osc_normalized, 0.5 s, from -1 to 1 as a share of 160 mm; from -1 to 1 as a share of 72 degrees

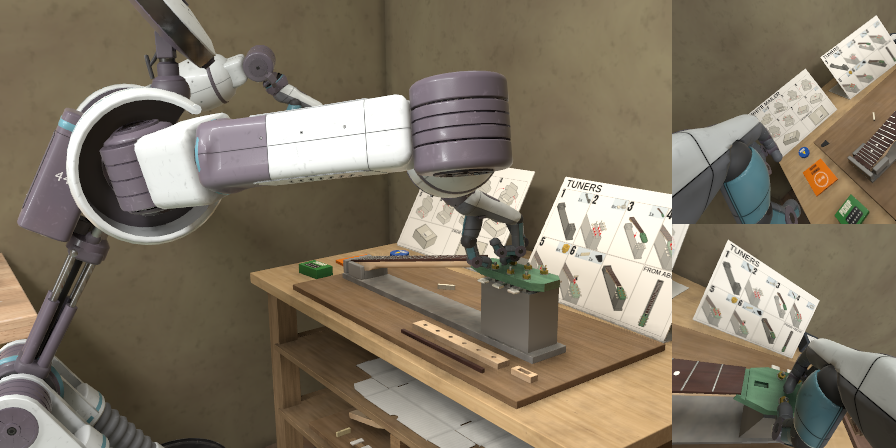R 710 -171 169, 7 -3 -100, 98 -20 7, 6, tips 24 39 133, 26 77 135, 9 54 93. L 561 517 352, 1 0 -100, -100 0 -1, 42, tips 22 -16 147, 21 -101 148, 9 -55 93. Base. Camera -19 -1274 566, 33 92 -23, 94 -35 -4

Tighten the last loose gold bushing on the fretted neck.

[0.007, 0.007, -0.005, 0.001, 0.006, 0.543, 0.89, 0.000, 0.000, 0.000, 0.000, 0.000, 0.000, 0.000, 0.000, 0.000, 0.000, 0.000, 0.000, 0.000, 0.000, 0.000, 0.30, 0.000, 0.000, 0.000, 0.000, 0.000, 0.000, 0.000, 0.000, 0.000, 0.000, 0.000, 0.000]
